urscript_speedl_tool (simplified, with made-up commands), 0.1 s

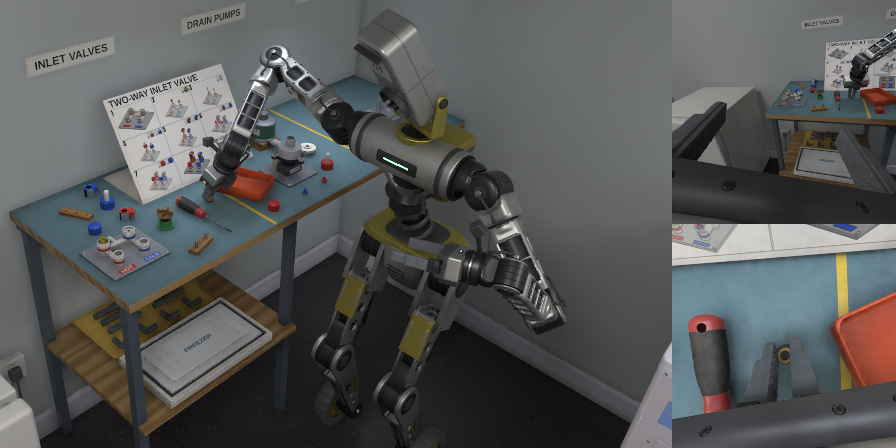R -267 1131 1753, -38 90 22, 51 0 86, 13. L 213 851 1165, -91 7 40, 40 34 85, 110. Base. Camera 1154, 5 57 82, 100 -8 0

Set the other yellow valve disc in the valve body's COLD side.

right: speedl(in_tool([0.003, -0.009, -0.020, 0.00, 0.00, 0.00]), a=5)
right: rq_move(235)
left: speedl(in_tool([0.000, 0.000, 0.000, 0.00, 0.00, 0.00]), a=5)
left: rq_move(0)
set_base([0.000, 0.000, 0.00])
